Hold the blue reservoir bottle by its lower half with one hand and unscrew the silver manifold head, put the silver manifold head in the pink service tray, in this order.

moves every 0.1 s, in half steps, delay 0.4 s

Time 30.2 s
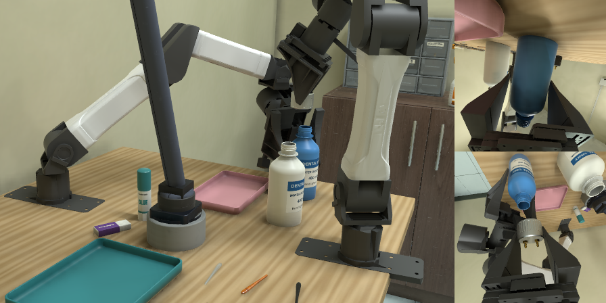C517 R535548505450584521466503406044 L540583505536535414592502540075

R485484515490548487500 L443348663536390528500
R471484529493566486500 L427376664533392529500
R448498537495586485500 L412428669528400531500
R424514546503604488500 L401474669524410532500
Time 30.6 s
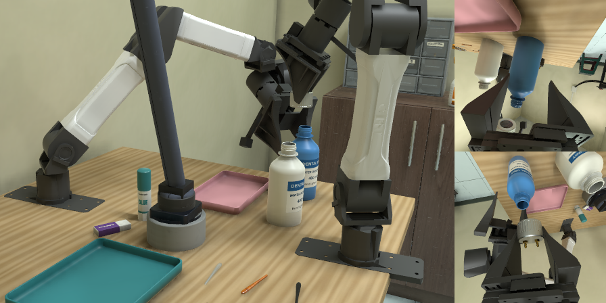C517 R534547505454586521461501408044 L536572521554552434575506566075

R395536554512616498500 L413502641516430524500
R373554560522624509500 L429512602
R362574555530624528500 L455508555
R357588551538618540500 L477496523504488502500
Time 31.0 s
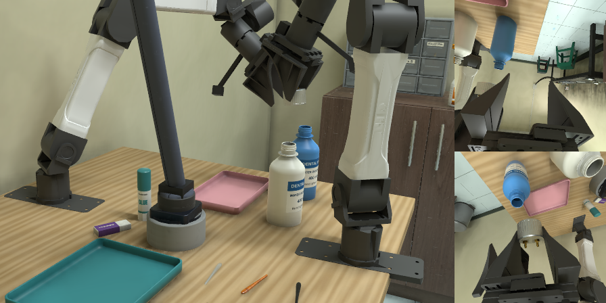C517 R530547506464590524443499418044 L528555539570563466544500590075

R368604540541606547500 L492486508
R390616530539588547500 L497482501
R422624515529558534500
R455620505516530518500
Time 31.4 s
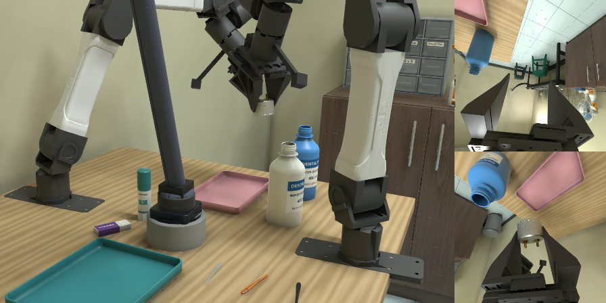C517 R511557508481588543411503454044 L518559555569571485522500598075

R479594504508512506500
R491570505504504500500
R495544507503502499500
hold
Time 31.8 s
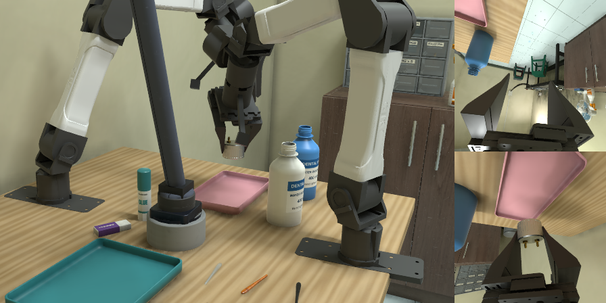C517 R500578506487583554402496482044 L518559555569571485522500598075

hold
hold
R490520509
R488534508506500502500
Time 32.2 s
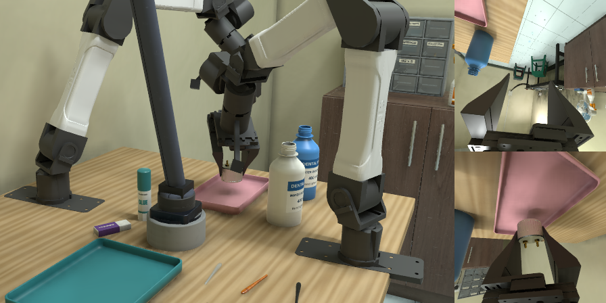C517 R500587505488584554402497483044 L518559555569571485522500598075

R489550506
R493562501502500501500
R499556497500502500500
R498542499500502500500
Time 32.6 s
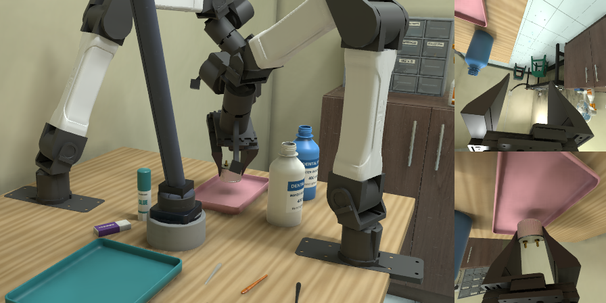C517 R499587506487583555402496483044 L518559555569571485522500598075

R497526501
hold
hold
hold
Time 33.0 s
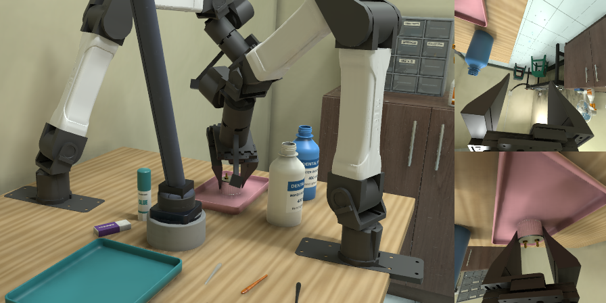C517 R499594505487583554402496483044 L518559555569571485522500598075

R500500500500500500500
hold
hold
hold
R500500500
hold
hold
hold
R500500500500500500519
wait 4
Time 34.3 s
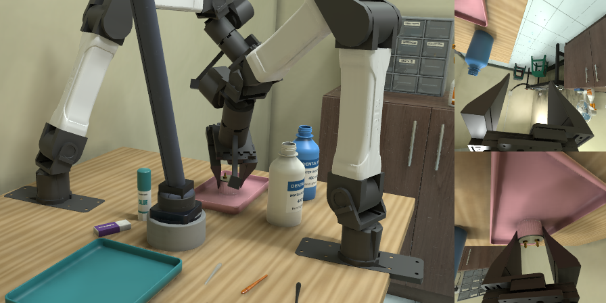C517 R499593506487582555402496483044 L518559555569571485522500598075

R504488495498502495500
R511468489499502491507
R520438478499504487500
R526402470502506486504
R523370462506506490500
R519356456511506494500
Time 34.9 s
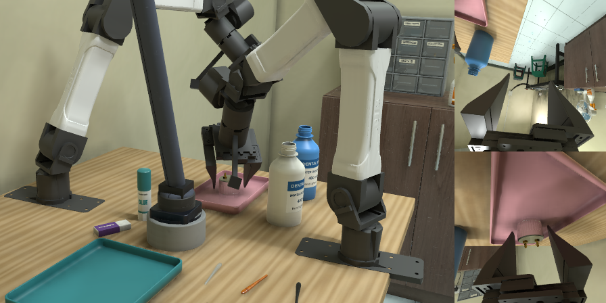C517 R499594506487582555402496483065 L518559555569571485522500598075

R514368456512504498500
R509394458509504499500
R509430467504504500500
R509458478503504499500
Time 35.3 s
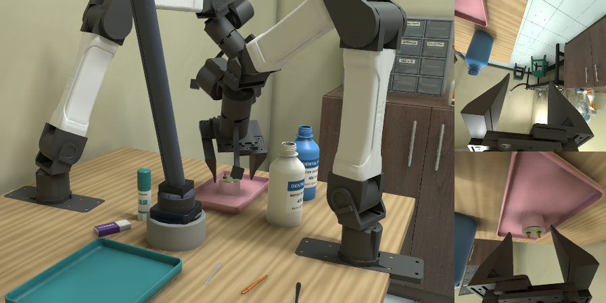C517 R500583503491583555401500483074 L518559555569571485522500598075

hold
hold
hold
hold
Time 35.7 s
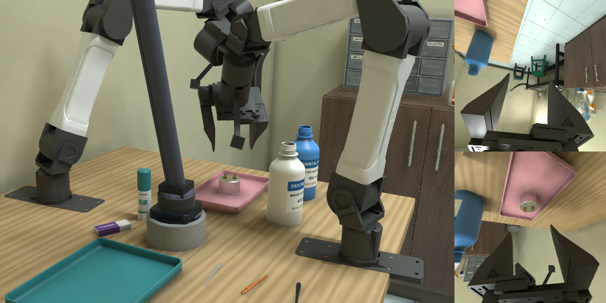C517 R500569498489580559402500483074 L518559555569571485522500598075

hold
hold
hold
hold
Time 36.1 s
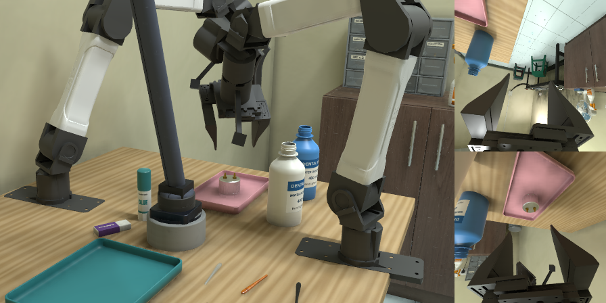C517 R501569497491581558401501483074 L518559555569571485522500598075

hold
hold
hold
hold
